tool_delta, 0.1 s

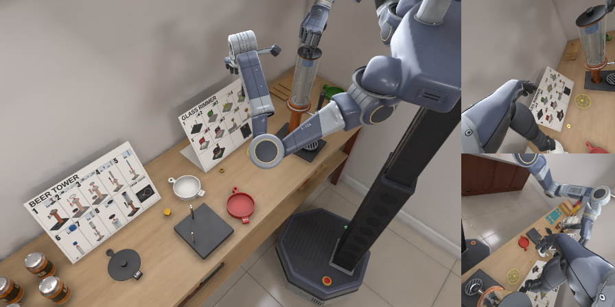R 295 612 1027, -2 100 2, -49 1 -87, 70, tips 15 4 125, 24 89 125, 7 89 126, -10 41 66, -21 39 60. L 38 664 899, 0 100 0, 9 0 -100, 96, tips 15 16 120, 21 -110 122, 4 -110 123, -13 -110 120, -28 -109 99. Base. Camera 1196, 0 76 65, 100 0 0

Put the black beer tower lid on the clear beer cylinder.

R509527496499500500499t500500500i500500500m500500500r500500500l500500500 L500500500t500501500i500500500m500500500r500500500l499501500 B500500500
